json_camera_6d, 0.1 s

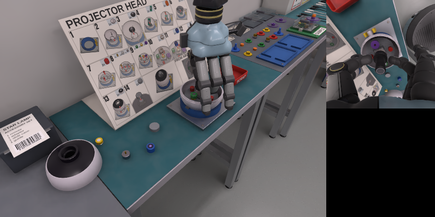R 109 -68 611, 5 75 66, 26 63 -73, 40, tips 0 -33 157, 30 95 176, 0 30 160, -30 95 176. Camera 439, -4 -75 -66
{"arm": {"position": [0.109, -0.068, 0.611], "rotation": [0.964, -0.208, 0.167, 0.263, 0.627, -0.734], "gripper": 0.040, "thumb": [0.000, -0.033, 0.157], "index": [0.030, 0.095, 0.176], "middle": [0.000, 0.030, 0.160], "ring": [-0.030, 0.095, 0.176]}}

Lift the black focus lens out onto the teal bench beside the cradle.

{"arm": {"position": [0.108, -0.071, 0.607], "rotation": [0.994, 0.031, -0.107, -0.100, 0.657, -0.747], "gripper": 0.041, "thumb": [0.000, -0.035, 0.158], "index": [0.030, 0.112, 0.167], "middle": [0.000, 0.031, 0.160], "ring": [-0.030, 0.112, 0.167]}}
